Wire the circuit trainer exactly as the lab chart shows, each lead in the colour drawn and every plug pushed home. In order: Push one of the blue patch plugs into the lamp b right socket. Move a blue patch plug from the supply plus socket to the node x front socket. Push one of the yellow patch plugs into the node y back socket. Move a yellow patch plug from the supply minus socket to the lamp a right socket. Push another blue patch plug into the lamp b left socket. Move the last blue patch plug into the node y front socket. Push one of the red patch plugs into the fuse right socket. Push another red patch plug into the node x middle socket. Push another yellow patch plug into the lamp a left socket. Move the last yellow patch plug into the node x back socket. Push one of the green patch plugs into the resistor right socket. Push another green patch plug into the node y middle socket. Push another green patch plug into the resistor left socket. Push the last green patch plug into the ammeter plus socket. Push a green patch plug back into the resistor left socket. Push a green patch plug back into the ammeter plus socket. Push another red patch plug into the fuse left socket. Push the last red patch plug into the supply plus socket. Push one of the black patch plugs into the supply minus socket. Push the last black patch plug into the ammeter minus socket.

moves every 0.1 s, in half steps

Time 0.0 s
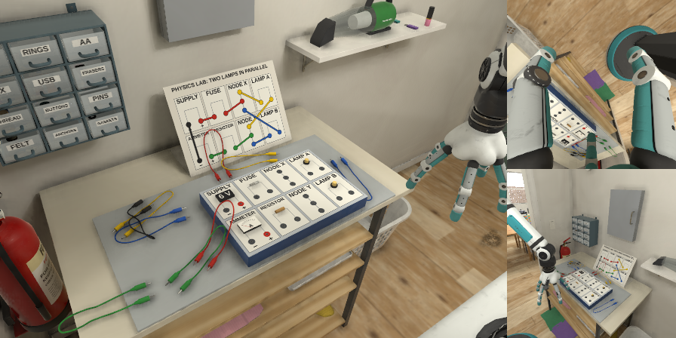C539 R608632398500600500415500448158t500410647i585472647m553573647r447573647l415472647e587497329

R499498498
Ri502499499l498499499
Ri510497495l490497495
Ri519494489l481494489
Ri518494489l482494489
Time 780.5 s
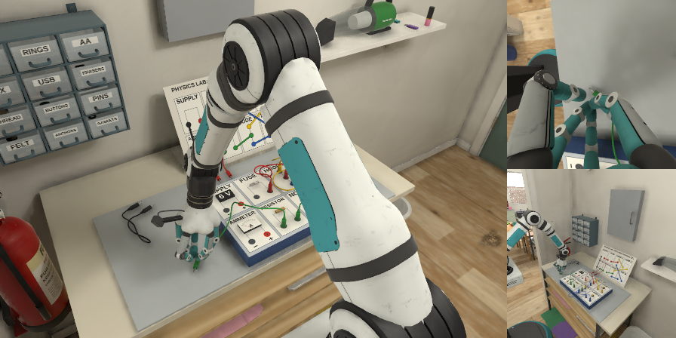C539 R467692398488596474541529587029t500474633i504502641m512516649r488517650l493504645e507550364

Rm495493499r505493499
Rm494491497r507491497
Rr507491496
Rr503495497
Rr505492497
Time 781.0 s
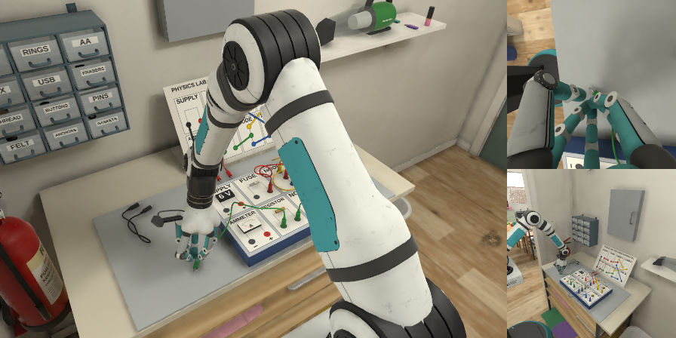C539 R467692398488596474541529587022t500474633i503500641m508511649r491514650l493502646e507550364

hold
hold
Rr504493496
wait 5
Rt500509505i511495504l494494501
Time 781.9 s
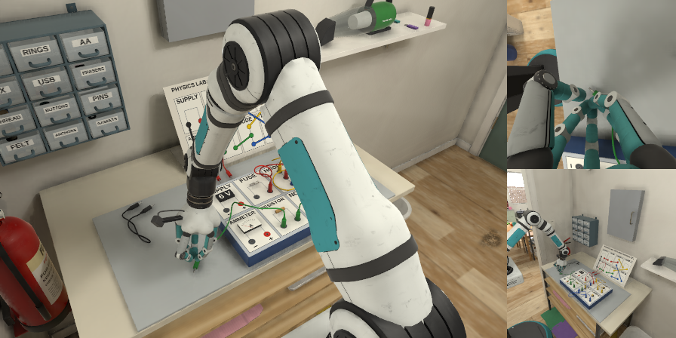C539 R467692398488596474541529587021t500474633i503500641m508511649r492513650l493502646e507550364

hold
Rt500510505i511496505l493495501
Rt500506504i509498503l492497500
Rt500501506i505499502
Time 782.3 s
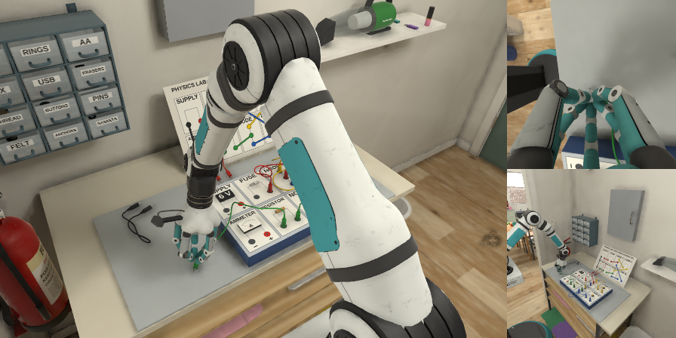C539 R467692398488596474541529587008t500485640i515495646m507507647r493508648l485495646e507550364

Rt500496507
hold
hold
Rt500499501
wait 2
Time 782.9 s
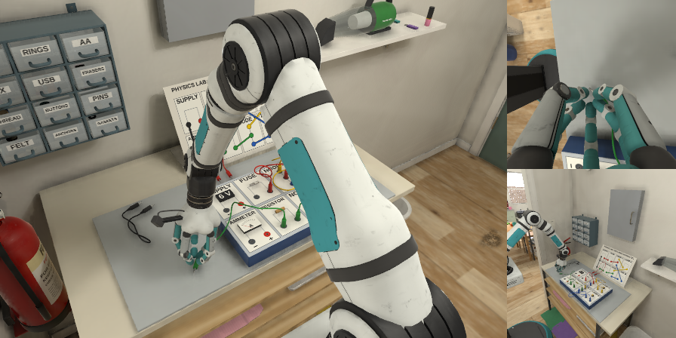C539 R467692398488596474541529587011t500480646i517494646m507507647r493508647l483494646e507550364

Rt500512500i492503499m497498498r503497498l508503500
hold
Rt500512499
Ri492503498l508503498
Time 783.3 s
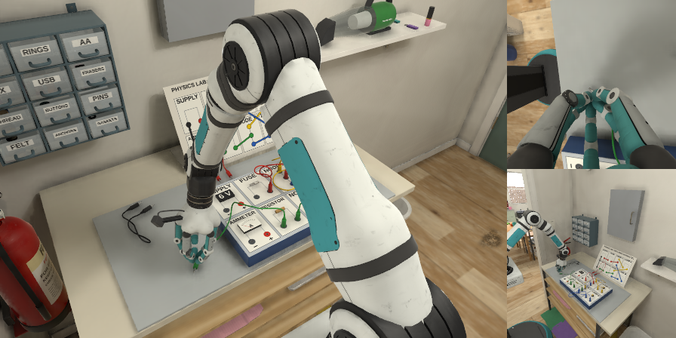C539 R467692398488596474541529587003t500490647i513496647m506506646r493507647l487496647e507550364

hold
hold
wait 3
R502482499
R502464499
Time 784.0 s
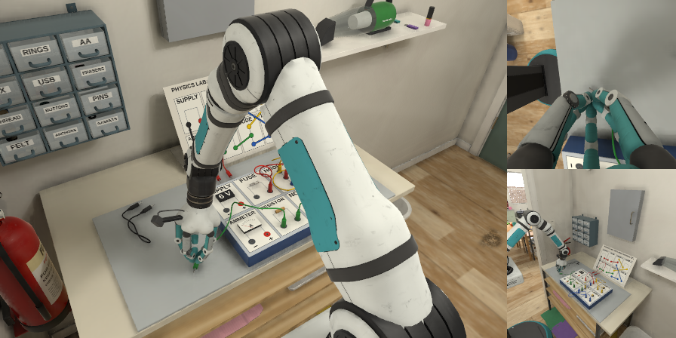C539 R467690398488596474541529587003t500491647i512496648m506507647r494508647l488496648e508549363

R504458499
R504462499
R502476499
hold
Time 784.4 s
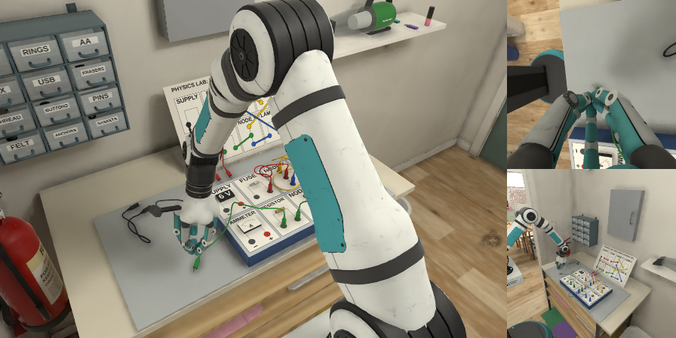C539 R467683398488596474541529587003t500491647i512496648m506507647r494508647l488496648e510545360

R502498499
hold
R502496499t500498496i518494506m502503495r499503494l481494506
R502490499t500485487i570477501m509514489r491513488l430477501
R502486499t500485488i599468481l401468481
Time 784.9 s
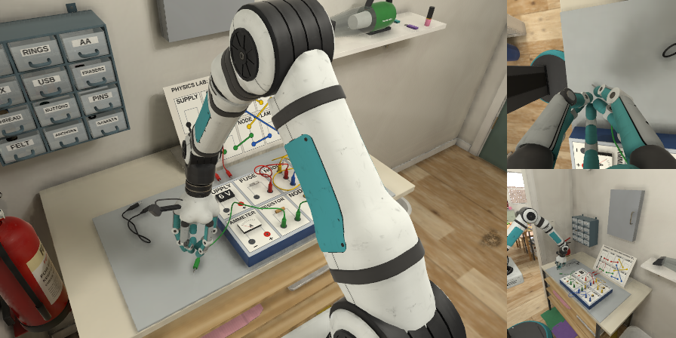C539 R467682398488596474541529587008t500488643i530490654m508509642r492510642l470490654e510544359

R502482499t500486490i582474476m508512491r493511491l419473476
R502482499i540487481r496506496l460487481
R504482499t500497498i511496492l489496492
R504484499t500501497i507498494l493498494
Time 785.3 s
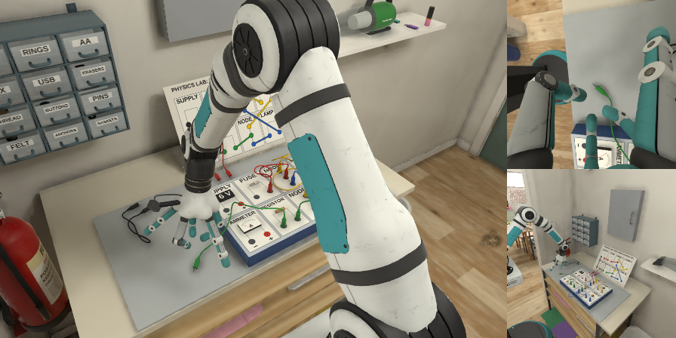C539 R467679398488596474541529587034t500475633i607465634m515520633r485520633l393465634e511543358

R502488499t500499500i505498495
Rt500499500
hold
hold
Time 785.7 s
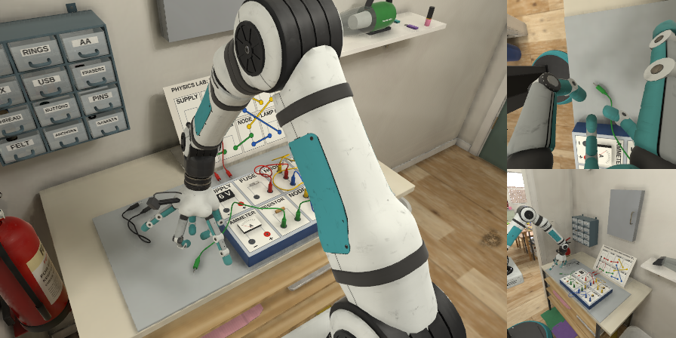C539 R467678398488596474541529587036t500474633i612463630m515521633r485521633l388464630e511542357

Ri498501501l501500501
Ri485505512l514505511
Ri484505512l516505512
Ri484505511l516505512
Ri483506510l517506510
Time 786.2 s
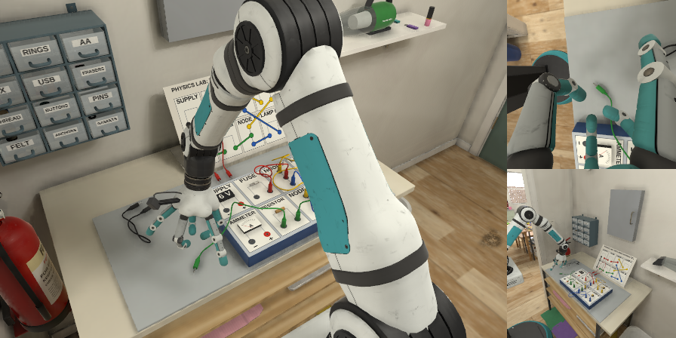C539 R467678398488596474541529587036t500474633i598468641m515521633r485521633l401468640e511542357

Ri482506508l518506509
Ri482506507l518506508
Ri481506506l519506506
Ri481506505l519506505
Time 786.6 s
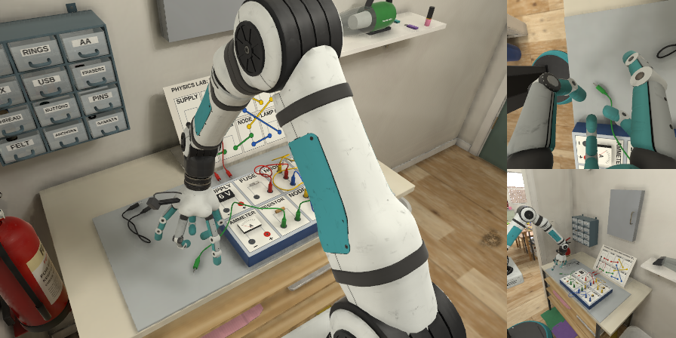C539 R467678398488596474541529587036t500474633i577475650m515521633r485521633l422475650e511542357

Ri481506503l519506504
Ri481506502l519506503
Ri481506501l516505501
R504502499i484505500l512504500
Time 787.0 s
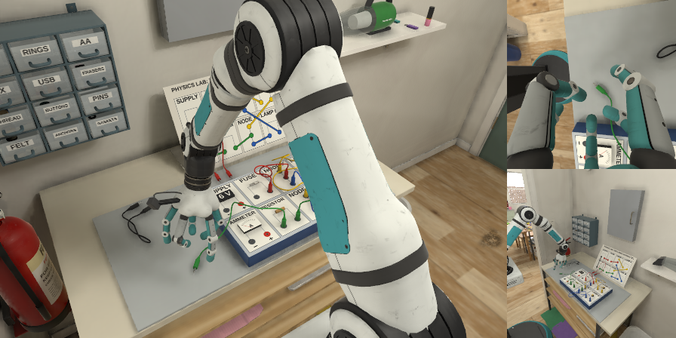C539 R467678398488596474541529587036t500475633i555482653m515521633r485521633l444482654e511542357

R504520499i488504499l508503499
R502542499i492503498l507502499
R501556498i494502498l506502498
R501560498i495502498l506502498
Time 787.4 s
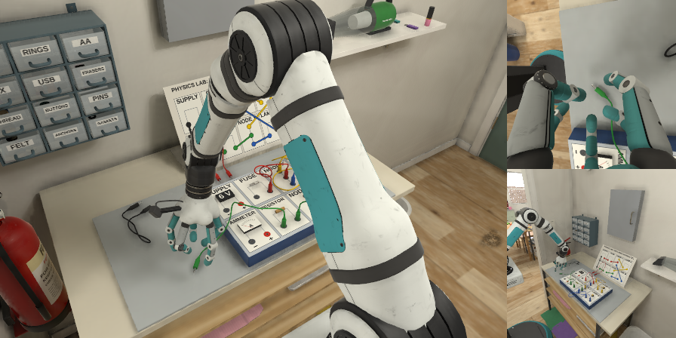C539 R467686398488596473541529586036t500474633i542486652m515521633r485521633l454485653e509546361

R501554498501500502500i495502497l506502498
R502544499i495502497l506502498
R504524499i495501497l506502497
Ri496501498l505502497
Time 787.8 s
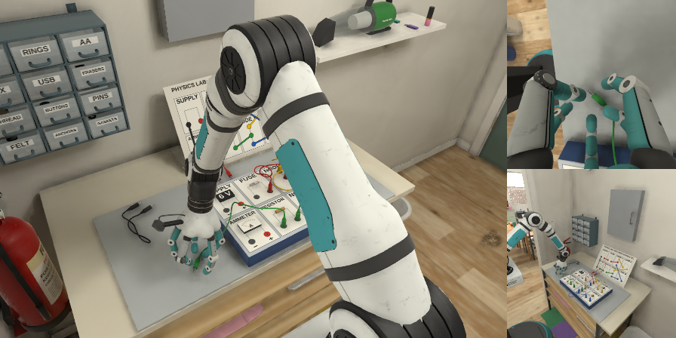C539 R467695398487596473541529586036t500474633i536489648m515521633r485521633l461487650e506552365

Rl505501497
Rl504501497
hold
hold
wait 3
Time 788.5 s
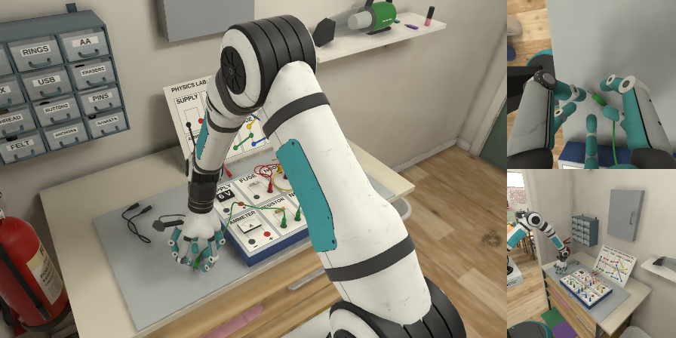C539 R467695398487596474541529587036t500474633i533489647m515521633r485521633l467489646e506552365

R501498510500484500500
R500498521500468500500
R500502523500462500500
R501502518500464500500
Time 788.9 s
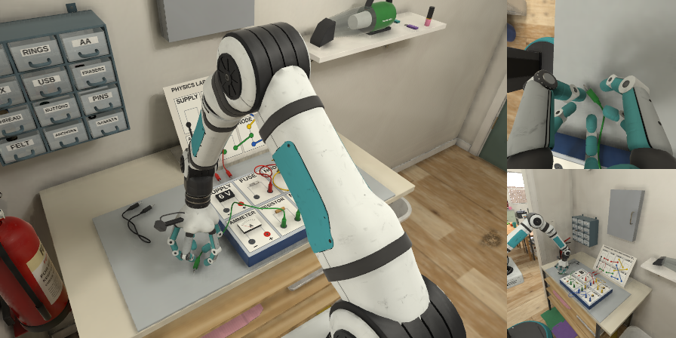C539 R467696402493596471521529593036t500474633i533489647m515521633r485521633l467489646e505554367

R501500510500476500500
hold
hold
hold
R504500499500504500500
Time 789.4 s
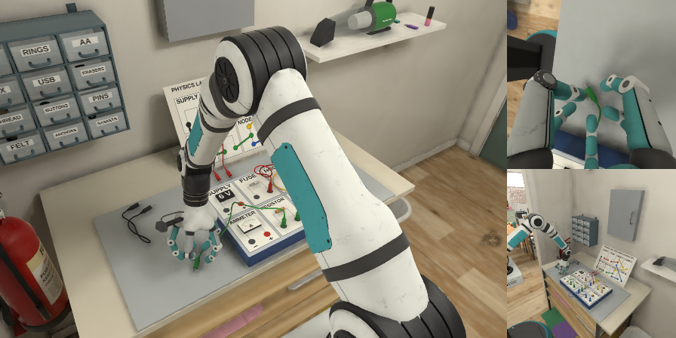C539 R467696403496596471514529595036t500474633i533489647m515521633r485521633l467489646e504556368

R504502499500506500500
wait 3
Ri498500500l502501500
hold
Ri496501499l504501499
Ri496502499l504501499
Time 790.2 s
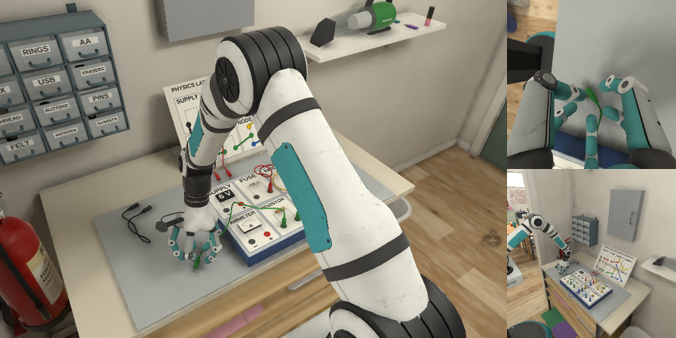C539 R467696403495596471517529594036t500474633i532489647m515521633r485521633l469490646e504556368

Rl504501499
Ri496502499l504501499
Ri496501499l504501499
Ri496501499l504501499
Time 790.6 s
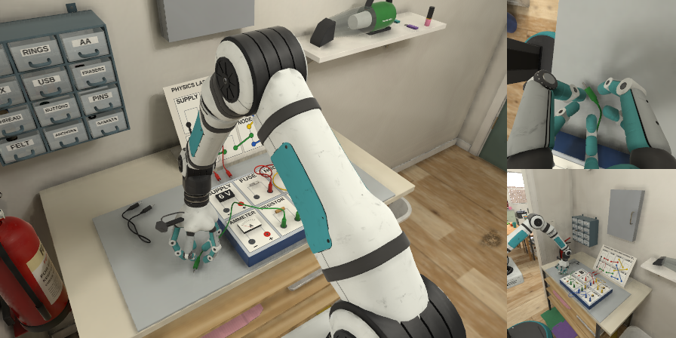C539 R467696403495596471517529594036t500474633i527491646m515521633r485521633l473491645e504556368

Ri496501499l504501498
Ri496501498l504501498
Ri496501498l504501498
Ri496501498l503501498
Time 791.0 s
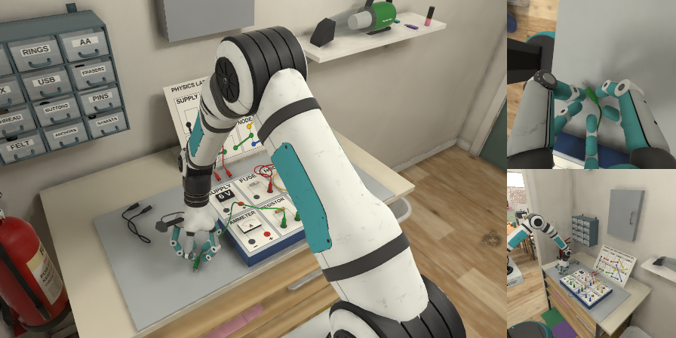C539 R467696403495596471517529594036t500474633i522493644m515521633r485521633l478492643e504556368

R502500499l503501499
R502508499i497501499l502501499
R502516499i497501498
R502520499l502501499
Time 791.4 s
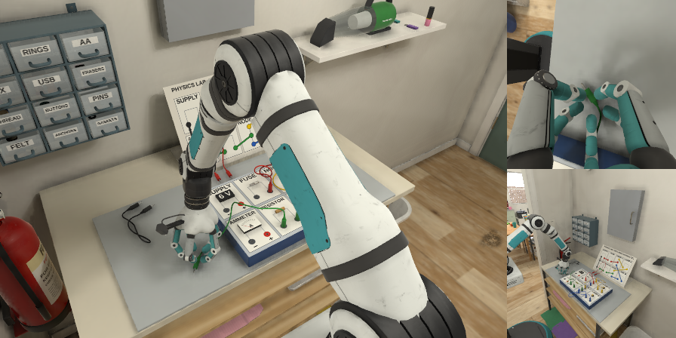C539 R467699403495596471517529594036t500474633i519494642m515521633r485521633l480493642e504557369

R502518499i497501498
R502514499
R502508501i498501499l502501500
Ri498501499
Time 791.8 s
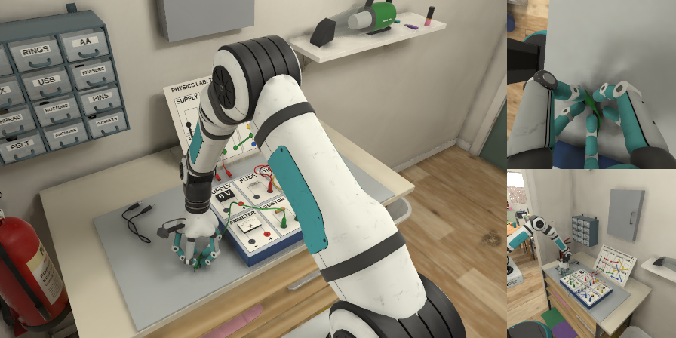C539 R467702403495596471517529594036t500474633i517494641m515521633r485521633l482494641e503560370

R502500499l502501500
R502500499i498501499l502501499
R502502499l503501499
Ri498501500
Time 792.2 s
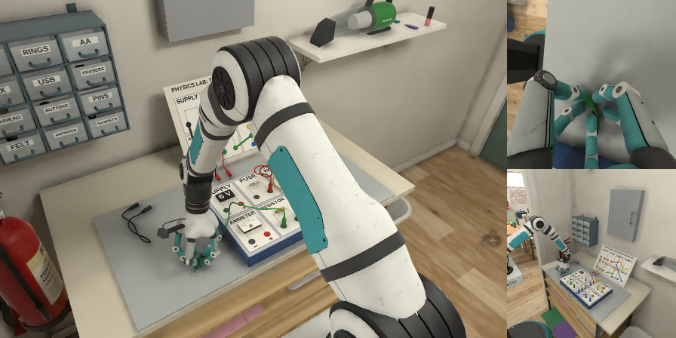C539 R467702403495596471517529594036t500474633i515495640m515521633r485521633l485495641e503560370

Ri498500500
R503500497l502501499
Ri498501499l503501499
R502500499i498501499l503501498
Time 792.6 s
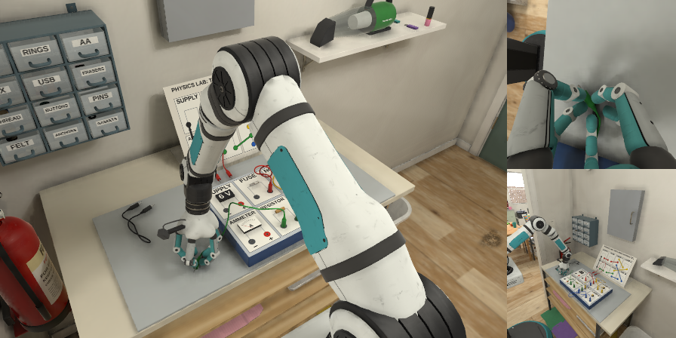C539 R467702403495596471517529594036t500474633i513496640m515521633r485521633l486496640e503560370

Ri498501499l503500498
Ri498501499
Ri498501499
Ri497500499
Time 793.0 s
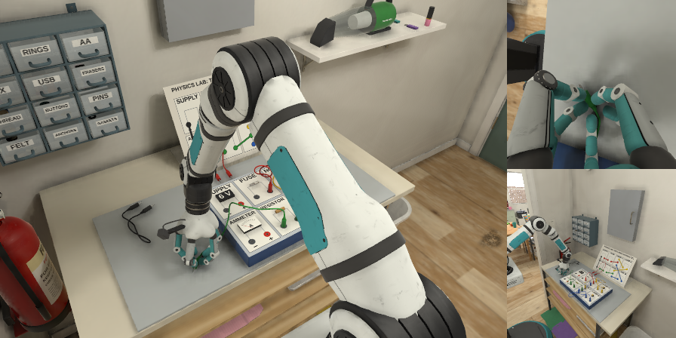C539 R467703403495596471517529594036t500474633i512497639m515521633r485521633l488495639e503560370

Ri497500498
hold
Ri498500499
hold
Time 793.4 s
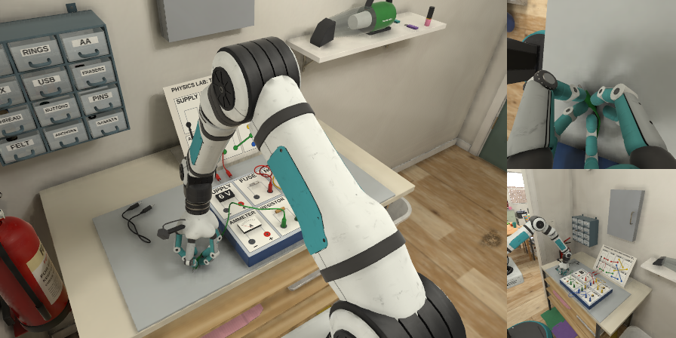C539 R467703403495596471517529594036t500474633i511496639m515521633r485521633l488495639e503560370

R502502499l502501499
R502504499
R502504499
R502504499i499501499
